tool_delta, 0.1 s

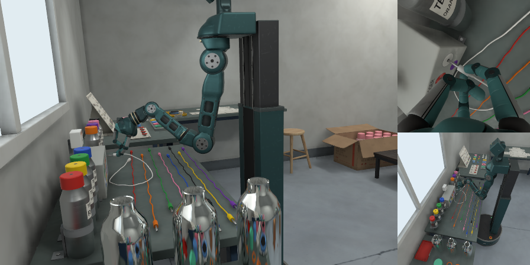R -376 346 1364, -44 89 -8, 88 45 15, 20, tips 0 29 106, 8 5 150, -14 8 152. Base. Camera 447, -1 20 98, 100 5 0

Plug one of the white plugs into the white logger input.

R499495502500500500485t500500500i481489485m519489488 B500500500
